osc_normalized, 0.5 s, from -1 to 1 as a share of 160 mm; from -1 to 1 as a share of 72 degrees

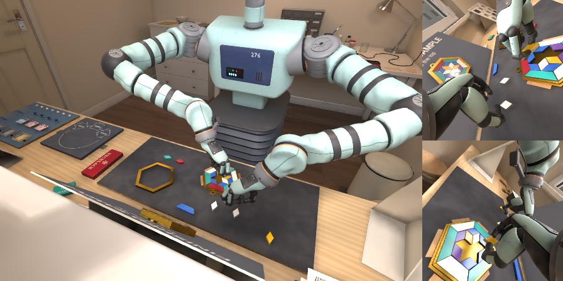R 426 35 54, 1 3 -100, 52 85 3, 6, tips 14 25 90, 15 50 92, 6 38 53. L 512 124 54, 2 -3 -100, -56 83 -3, 15, tips 14 -20 90, 14 -59 91, 5 -37 63. Base. Camera 891 210 543, -74 -33 -59, -41 91 1

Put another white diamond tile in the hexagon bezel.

[-0.004, -0.006, -0.053, 0.002, 0.035, 0.003, 1.00, 0.000, 0.000, 0.000, 0.000, 0.000, 0.000, 0.000, 0.000, 0.000, 0.004, -0.011, -0.056, -0.001, -0.006, -0.014, 0.63, 0.000, 0.000, 0.000, 0.000, 0.000, 0.000, 0.000, 0.000, 0.000, 0.000, 0.000, 0.000]
